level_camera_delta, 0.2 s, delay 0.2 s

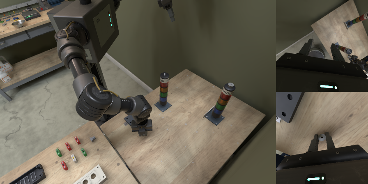R -38 849 444, 0 100 0, 100 0 2, 24. L 165 380 916, 38 92 -5, -11 -1 -99, 62. Base. Camera 862, -6 73 68, 100 8 0

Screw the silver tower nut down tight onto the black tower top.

R509437511500496500476 L500500500 B500500500
